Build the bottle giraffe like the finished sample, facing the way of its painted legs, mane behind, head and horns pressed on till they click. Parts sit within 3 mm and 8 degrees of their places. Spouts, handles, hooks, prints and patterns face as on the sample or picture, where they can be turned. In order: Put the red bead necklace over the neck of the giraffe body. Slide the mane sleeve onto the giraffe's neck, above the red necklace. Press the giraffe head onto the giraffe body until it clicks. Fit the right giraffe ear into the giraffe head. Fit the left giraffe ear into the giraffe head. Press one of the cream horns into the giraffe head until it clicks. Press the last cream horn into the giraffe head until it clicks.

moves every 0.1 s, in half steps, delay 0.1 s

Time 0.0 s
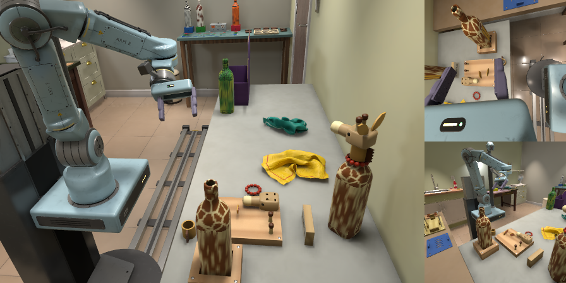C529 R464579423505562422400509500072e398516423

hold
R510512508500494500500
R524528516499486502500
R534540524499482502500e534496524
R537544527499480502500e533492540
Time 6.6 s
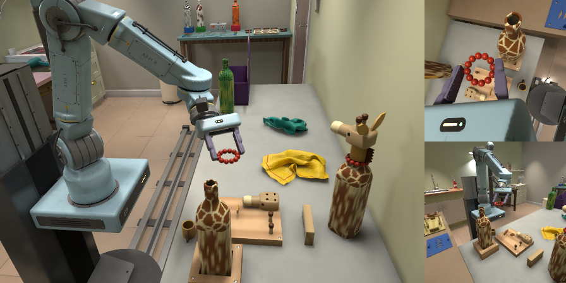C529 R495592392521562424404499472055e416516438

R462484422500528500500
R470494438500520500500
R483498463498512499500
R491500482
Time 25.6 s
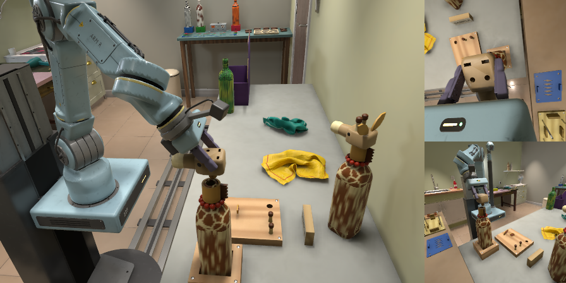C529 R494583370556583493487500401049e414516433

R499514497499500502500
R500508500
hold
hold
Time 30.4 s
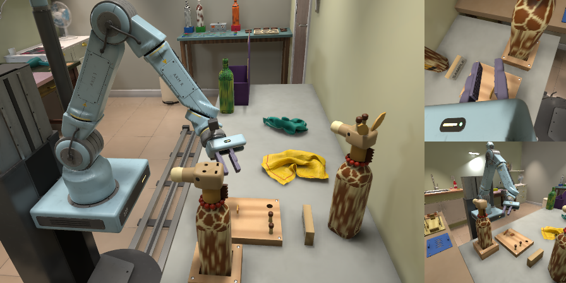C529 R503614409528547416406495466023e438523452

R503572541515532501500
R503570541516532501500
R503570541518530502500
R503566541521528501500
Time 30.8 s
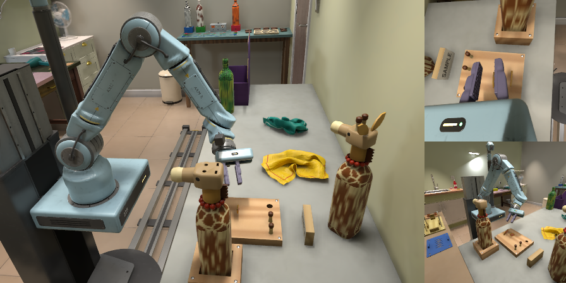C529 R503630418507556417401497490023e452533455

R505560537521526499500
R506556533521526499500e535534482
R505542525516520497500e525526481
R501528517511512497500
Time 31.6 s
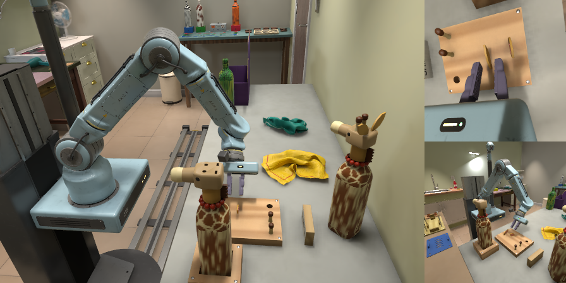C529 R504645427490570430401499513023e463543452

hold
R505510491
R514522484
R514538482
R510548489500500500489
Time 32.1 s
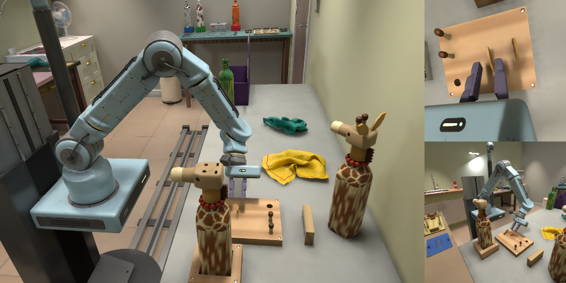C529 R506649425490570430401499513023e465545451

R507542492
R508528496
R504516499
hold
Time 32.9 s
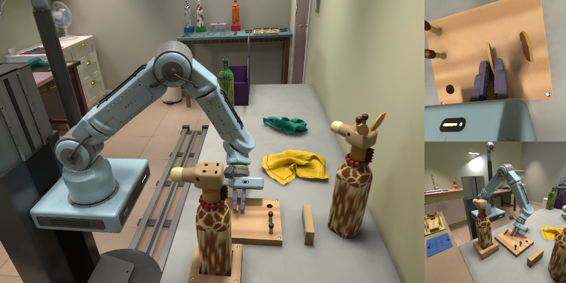C529 R508657424490570430401499513007e471551450

hold
hold
hold
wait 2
R497492501
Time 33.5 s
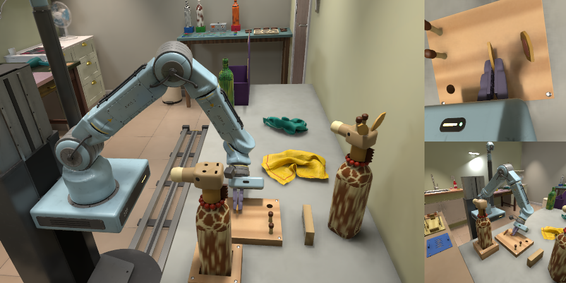C529 R508657424491570430401499513003e471551450

R497484501
R498472499
R498462499
R498460499504508499500
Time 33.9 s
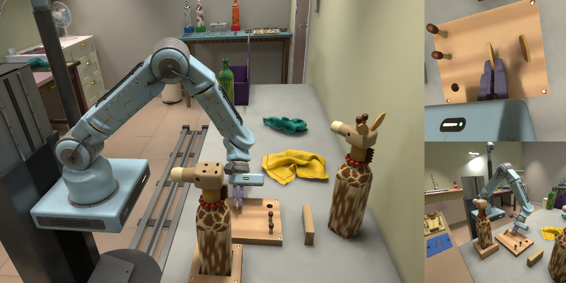C529 R508653424490570430401499513003e469549451

R500462500508516501500
R499466496511526499500
R501466496513532498500
R502462494514532496500
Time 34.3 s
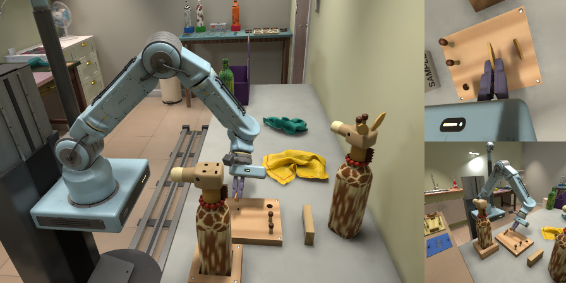C529 R508645423481575436404499527003e465545448

R502458492514532496500
R502456492514534496500
R502460492514536496500
R502464492514534496500
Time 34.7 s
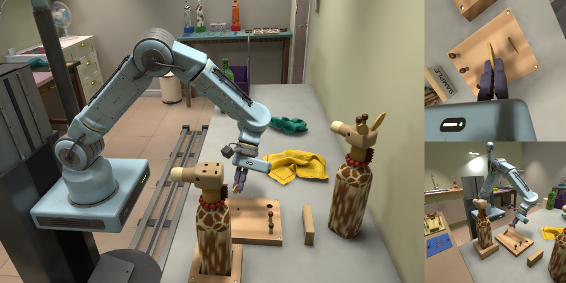C529 R508636422469581451414498550003e462542443

R502466494513534498500
R504466495511534497500
R504466495510534495500
R502466494510534495500
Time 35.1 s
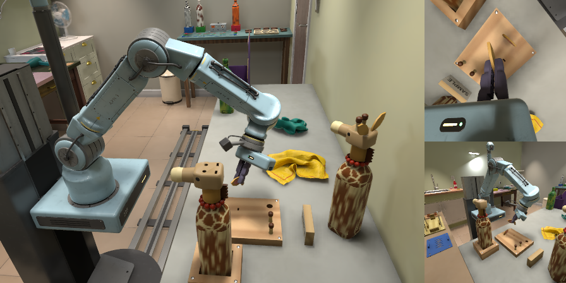C529 R509627420460587470432494573003e459540438

R502466492509536497500
R502466492509536497500e492498474
R502466492509536497500
R501466492509534497500
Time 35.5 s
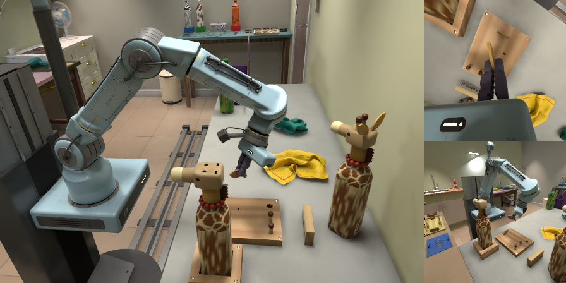C529 R509621419457589485450491586003e458540435

R502466492509536497500
R501466492509536497500
R501466490509536499500
R501464490509536499500
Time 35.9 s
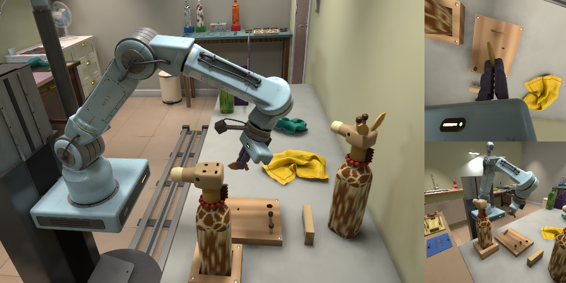C529 R510613417458591502475486596003e456539431

R502466488507534498500
R500466487507534498500
R499464489509536499500
R500464487509536499500
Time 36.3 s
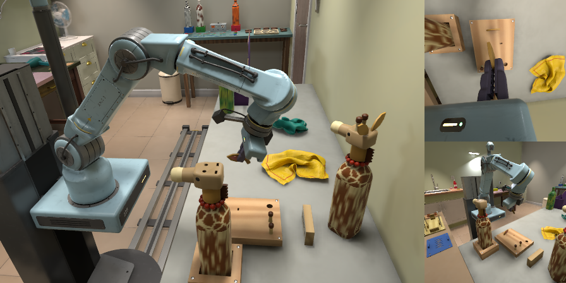C529 R510604415463591520505480598003e453538427

R500464487508536501500
R499464485508536501500
R499466485508534501500
R499464485508536501500
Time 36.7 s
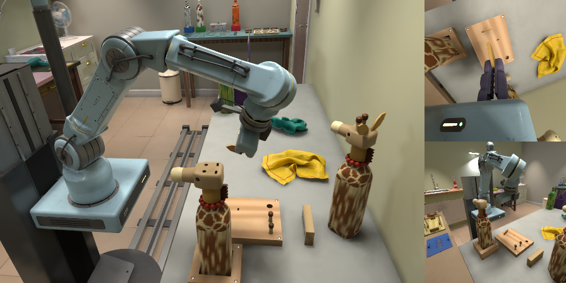C529 R510598412470589533528475593003e450537424

R499464485508536502500
R497464482508534502500
R498466480510534501500
R499468479510536501500
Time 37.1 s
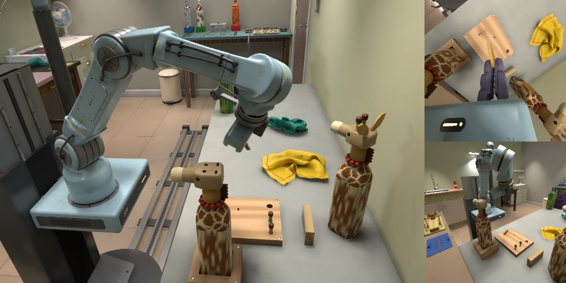C529 R509590408479587545552471580003e447536422

R497470478509536503500
R497472478511534504500
R497474478512534502500
R497476476512534502500
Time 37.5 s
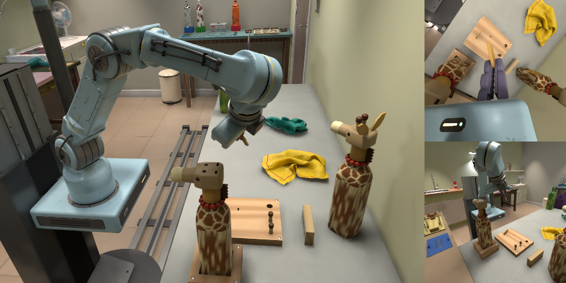C529 R509583403493582557573466558003e443534418

R498478474512534502500
R499480472512534502500
R497482472514534502500
R497484472514534502500
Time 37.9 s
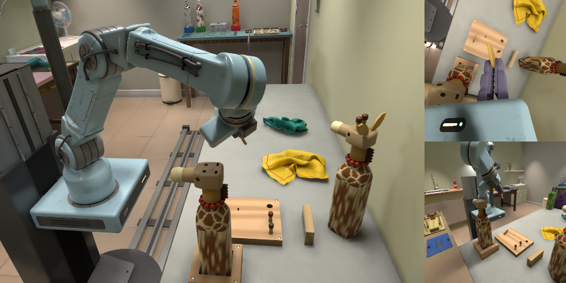C529 R508579398506577563585463537003e441534416

R497486470515534501500
R497488470515534501500
R497490470515532501500
R497492470515530501500
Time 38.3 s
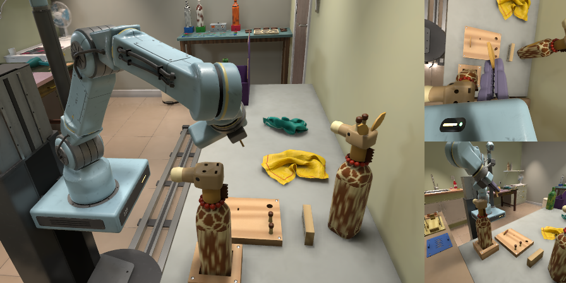C529 R507576391522570568592461510003e438533414

R497494470515528501500
R497498476511522499500
R499498485507514498500
R498498493
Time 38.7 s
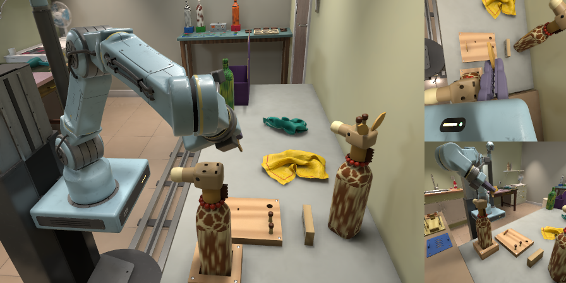C529 R507575386535564568591461489003e436533413

hold
hold
hold
R486504498
R470508494
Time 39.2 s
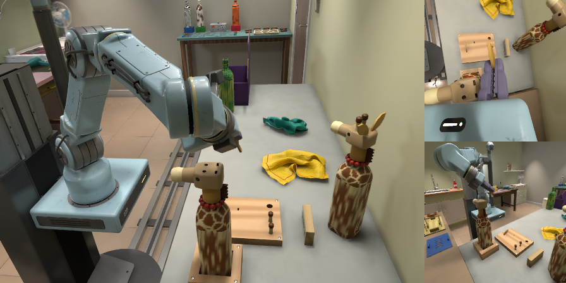C529 R507575385537563568591460488003e436532413

R453512491
R449516489
R459516491
R477516494
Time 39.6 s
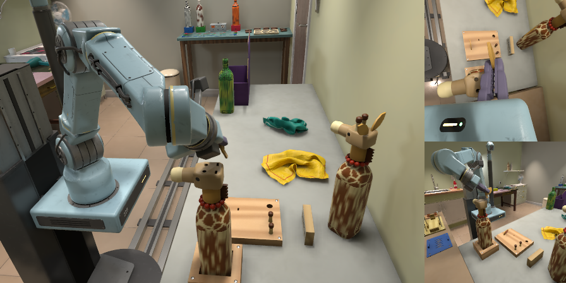C529 R498577383537563568591460488003e431530413

R491514497
R496508499
R497506501
R497504501501500504500
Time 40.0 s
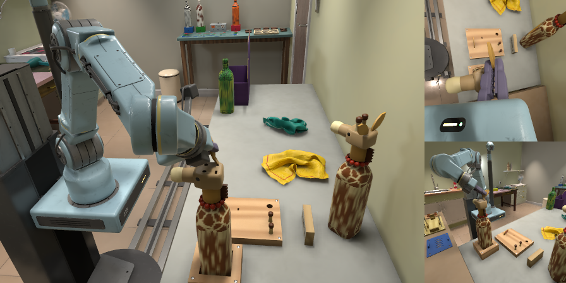C529 R494580383537563568591460488003e429529413

R500500500501500515500
R506500500503500528500
R509502499505500535500
R509502499505500537500
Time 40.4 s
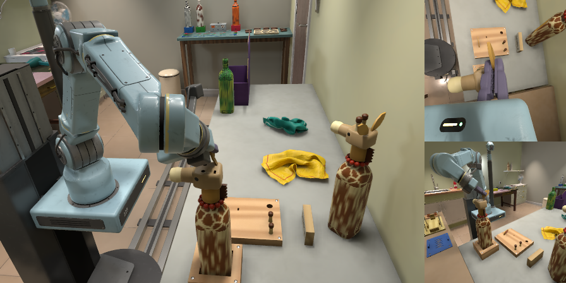C529 R495580383529566569595471487003e432531412

R509502499505500537500
R511504499504500533500
R506504500504500520500
hold
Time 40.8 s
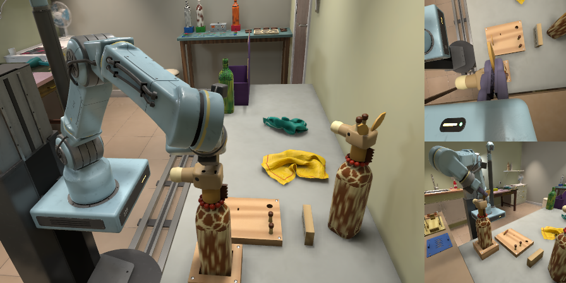C529 R497581382509569572599500487003e439537407

hold
hold
R502510501
R502518501
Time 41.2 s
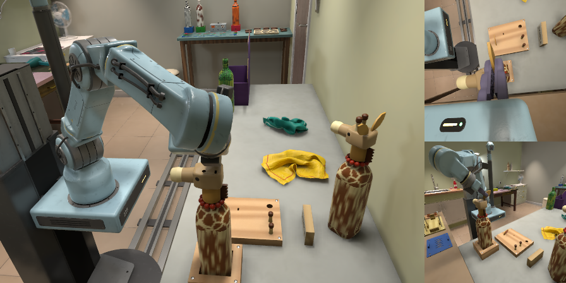C529 R497581382509569572599501487003e439538407

R500520500
R500516500
R500510500
hold
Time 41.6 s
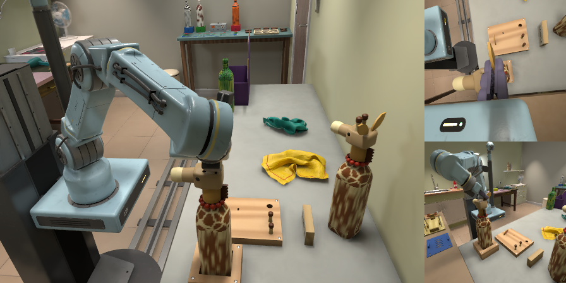C529 R497584383509569572599501487003e440538407

hold
R500506500
R500500500499500502510
R500500500499500502506
hold
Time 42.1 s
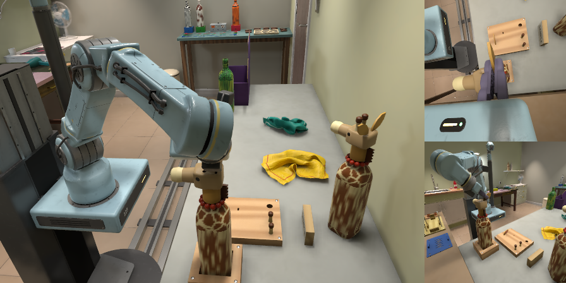C529 R497584382509569572599501487003e440538407

hold
hold
hold
hold
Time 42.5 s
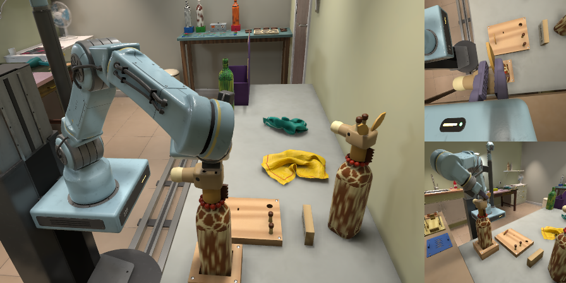C529 R497584382508569572599502487012e440538407

R503496499
R506490500
R506472500496500501500
R502452507489500501500
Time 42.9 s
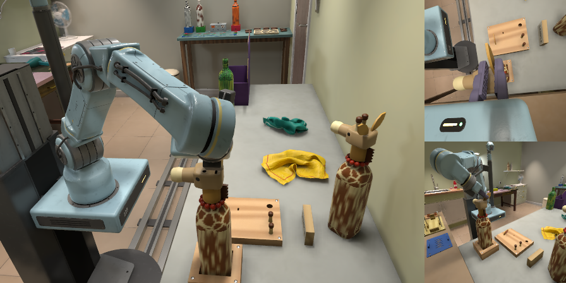C529 R498583382509569572599502487012e440538407

R504440533479500501500
R509450562472500503500
R512488584472500503500
R511528588473500504510
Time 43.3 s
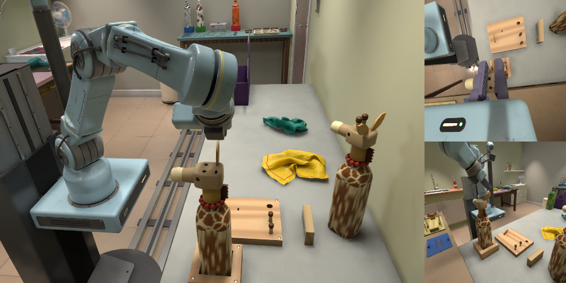C529 R499572389507579561599501486012e438532416

R513560582476500503500
R511580569478500503500
R507594557478500503500
R501598549476500503500
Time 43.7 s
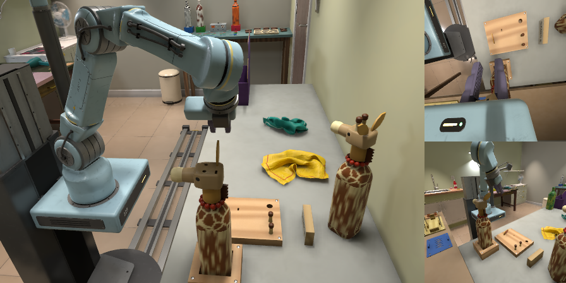C529 R502583407505589546599502486022e436525433

R494602536474500502500
R491606527473500504500
R491608516473500504500
R491610510474498502500
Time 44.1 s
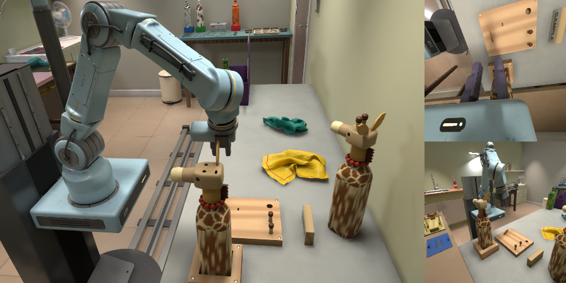C529 R501605415502596529599502486022e437523442

R492610504476498503500
R496610501478500503500
R497604497478500503500
R497594495480500502500
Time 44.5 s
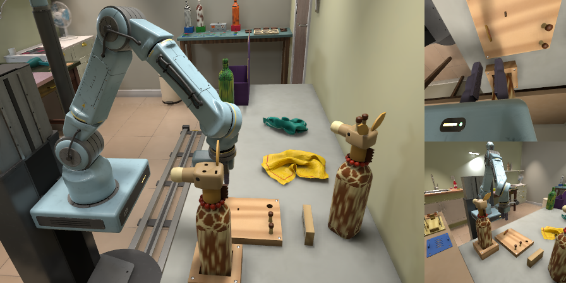C529 R499629417500599511599502487022e445528446

R499572496485500501500
R501546498491500501500
R500520500496500501500
hold
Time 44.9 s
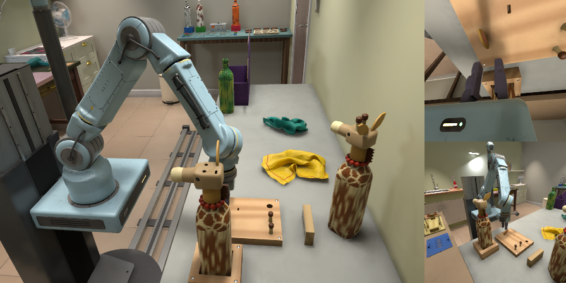C529 R499645416498600500599502487022e454534448

hold
R492514510
R486530518
R486542516
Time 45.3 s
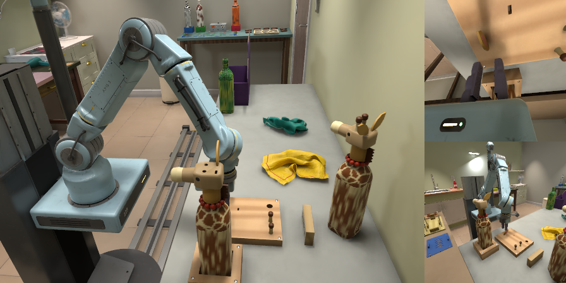C529 R498647417498600500599502487022e455535448

R492546510500502500489
R494540504
R493524502
R496510501
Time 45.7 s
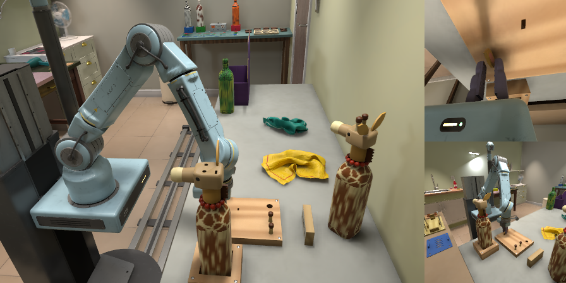C529 R496656419498600500599502486011e459538448

hold
hold
R500500500500498500489
hold
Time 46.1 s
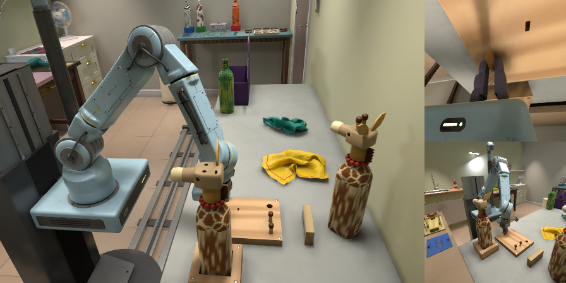C529 R495658419498600500599502487011e459539447

hold
hold
hold
hold
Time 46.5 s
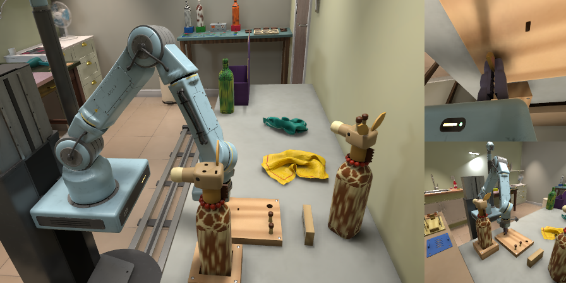C529 R495658420498600500599502487003e459539447

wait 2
R500492500
R500484500
R500472500
R500462500
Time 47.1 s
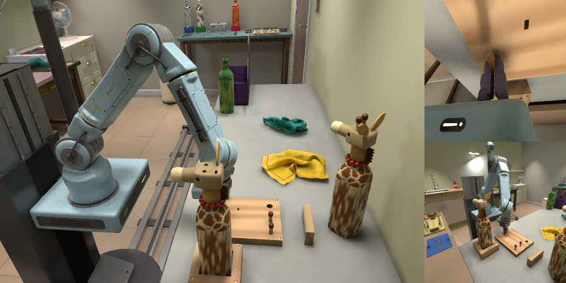C529 R495655420498600500599502487003e458538448

R500460500498490499500
R501462498494476500500
R501460498493468502500
R501454498493466502500
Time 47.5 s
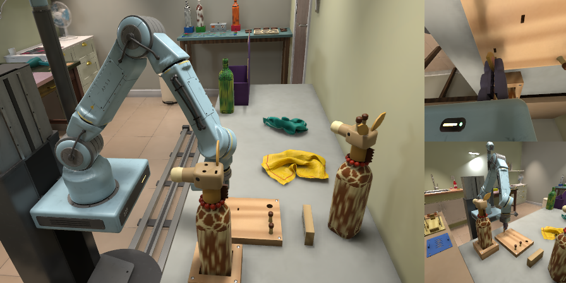C529 R495647419498600497600502499003e453533450

R501450498493464502500
R500452500491464501500
R500452500491462501500
R501452498493462502500
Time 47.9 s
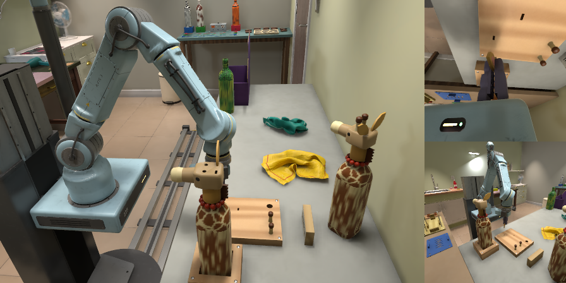C529 R496635419499599490596504529003e444527453

R501452498493464502500
R501452498491464501500
R501452496491464501500
R499454496493464502500
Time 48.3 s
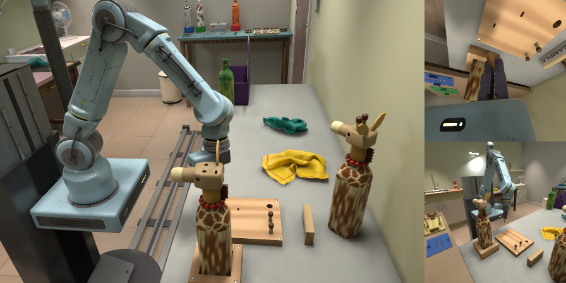C529 R496625418501599485585507552003e439523453

R498454493493464502500
R499452491493464502500
R497454489491464501500
R497454489491464501500
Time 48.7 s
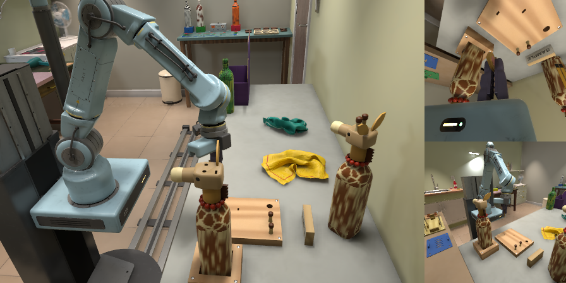C529 R496615417504598481568512572003e431520453

R496452486493462502500
R497456484493464502500
R497458484491464501500
R497460484491464501500
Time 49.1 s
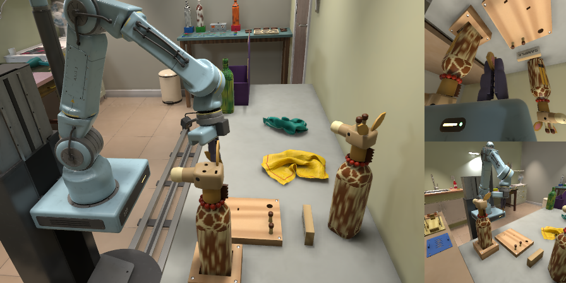C529 R495605414508597477545517588003e424517452

R495460484493464502500
R497458482493464502500
R497458482493464502500
R498460480493464502500
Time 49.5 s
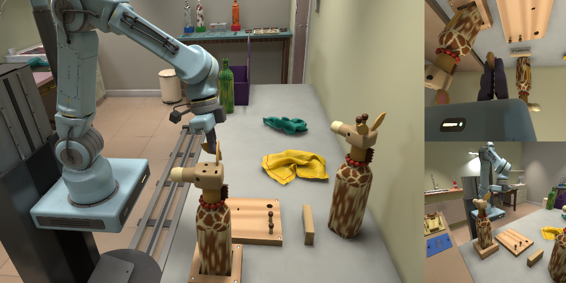C529 R494596410514596475519522595003e418515451

R499456479491464501500
R499456479492464499500
R497454478493464502500
R497454476493464502500
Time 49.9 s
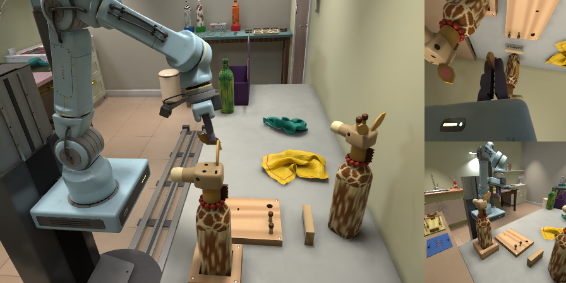C529 R494587405520595474492528596003e412514450

R500454475491462501500
R500456475491462501500
R500460475493462502500
R500466475493464502500
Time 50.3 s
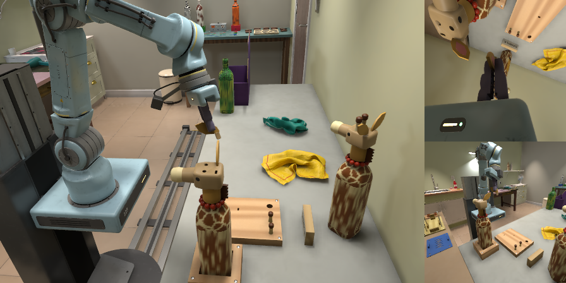C529 R493577400525594475466533588003e409513449

R499470472493464502500
R499472472491464501500
R499478470492464499500
R498480468494464500500
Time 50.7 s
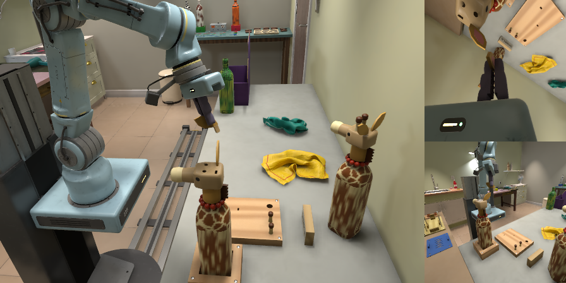C529 R493570394530593478443536574003e408513447

R497486465493462502500
R499490466491462501500
R499492464491464501500
R498494461493464502500
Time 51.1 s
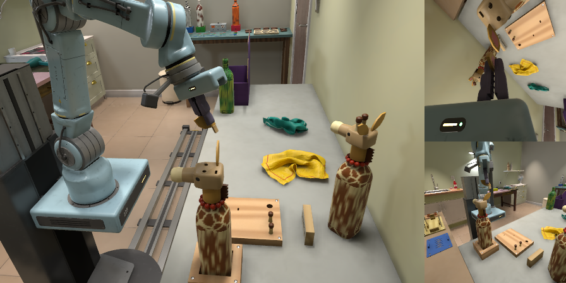C529 R493568387535592482424539553003e409513445

R497500459493464502500
R495504456491462501500
R495508456491464501500
R496510461493468502500
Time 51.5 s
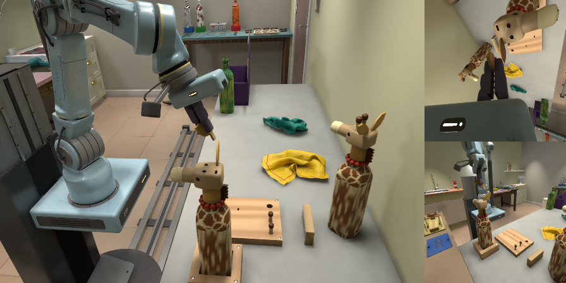C529 R492568378538592487413540528003e412514440

R499508470496476501500
R500504481497484501500
hold
R499502497
